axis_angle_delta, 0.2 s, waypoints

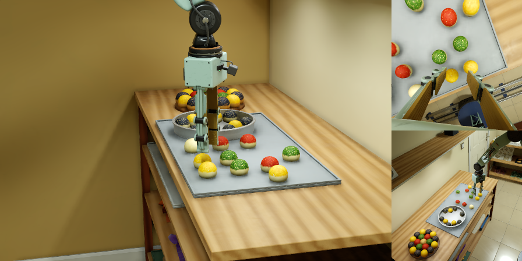R 871 -127 98, 1 1 -100, -54 -84 -1, 63. Base. Camera 520 -1830 630, 18 94 -28, 98 -19 -2

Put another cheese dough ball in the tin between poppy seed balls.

position: -0.9 -3.7 -0.5; rotation: -0.58 0.31 -0.76 1.6
base: 0.0 0.0 0.0
